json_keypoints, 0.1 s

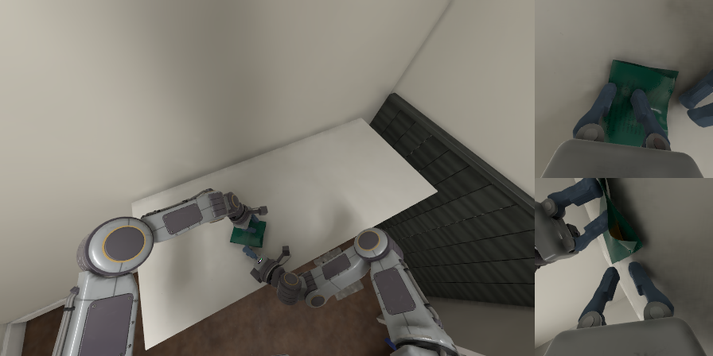R 315 48 946, 65 63 -42, -30 -29 -91, 14. L 408 27 937, -15 -39 -91, -94 35 0, 22. Base. Head -6 60. Camera 226 -7 1602, 49 -5 -87, -10 -99 0
{"right": {"points": [237.4, -28.0, 996.6, 320.4, 53.2, 961.8, 310.0, 43.2, 930.7]}, "left": {"points": [425.4, 73.3, 1046.3, 388.3, 34.3, 937.1, 427.5, 19.5, 937.0]}, "base": [0.0, 0.0, 0.000], "head": [-0.101, 1.052]}

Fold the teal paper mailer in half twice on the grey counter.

{"right": {"points": [235.8, -27.8, 998.3, 318.5, 53.4, 962.8, 308.0, 43.4, 931.8]}, "left": {"points": [451.4, 91.3, 1041.1, 416.3, 41.2, 935.7, 456.8, 30.6, 935.6]}, "base": [-0.1, -0.1, 0.000], "head": [-0.103, 1.052]}
